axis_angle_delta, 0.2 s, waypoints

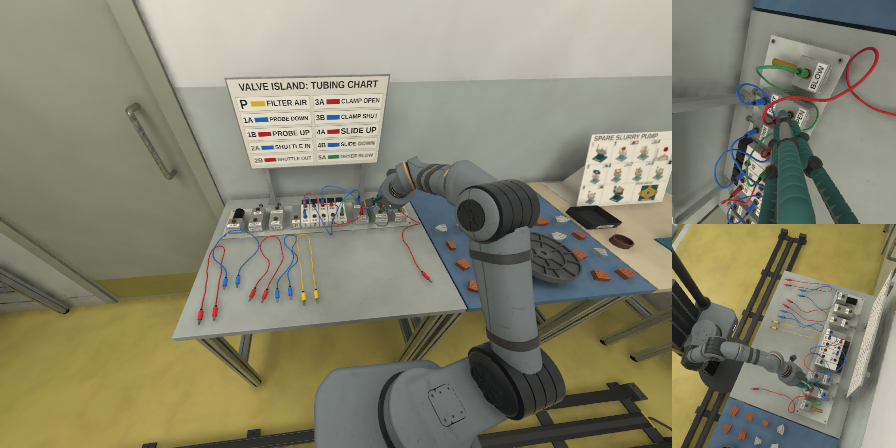R 670 -74 91, 58 -1 -81, -39 -88 -27, 14. Base. Head -5 44. Camera 22 162 635, 72 -6 -69, -9 -100 0

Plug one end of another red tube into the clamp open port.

position: -0.1 0.0 -0.5; rotation: 0.99 0.03 -0.10 0.1; gripper: 0.0
